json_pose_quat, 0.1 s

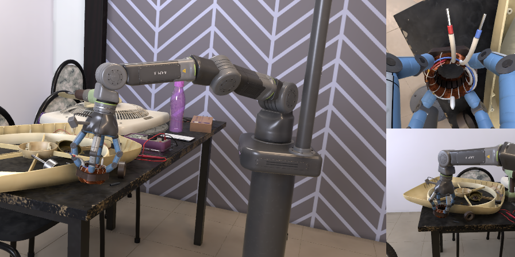R 573 469 78, 12 12 -99, 16 -98 -10, 64, tips 0 -39 145, 39 1 146, 0 40 145, -40 0 146. Camera 251 1502 426, 5 -98 -21, -99 -7 8
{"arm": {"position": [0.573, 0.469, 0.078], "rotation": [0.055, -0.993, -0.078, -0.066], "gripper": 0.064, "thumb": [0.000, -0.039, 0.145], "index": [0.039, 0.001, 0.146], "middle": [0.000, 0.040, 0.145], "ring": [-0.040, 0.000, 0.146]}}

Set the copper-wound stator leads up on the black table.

{"arm": {"position": [0.573, 0.470, 0.057], "rotation": [0.054, -0.994, -0.078, -0.062], "gripper": 0.049, "thumb": [0.000, -0.011, 0.133], "index": [-0.002, 0.004, 0.126], "middle": [-0.001, -0.002, 0.125], "ring": [0.002, 0.000, 0.125]}}
